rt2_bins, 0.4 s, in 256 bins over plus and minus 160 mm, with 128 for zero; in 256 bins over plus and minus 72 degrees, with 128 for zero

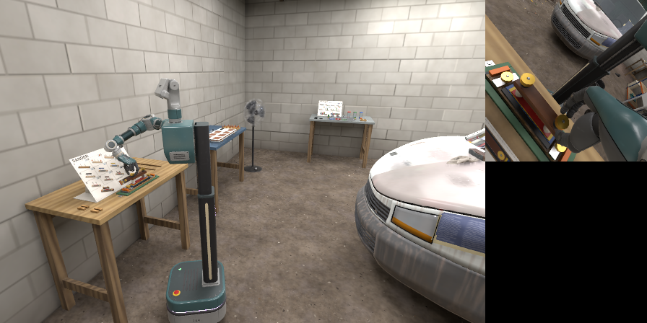R 398 -228 112, -1 1 -100, -99 11 1, 30, tips 15 25 124, 23 70 125, 6 69 125, -10 40 66, -22 40 59. Base. Camera -141 1486 768, -12 -94 -33, -99 12 0

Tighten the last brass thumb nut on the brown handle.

0 127 128 128 128 128 126 199 128 130 128 128 123 128 128 124 128 128 128 128 128 128 128 128 128 128
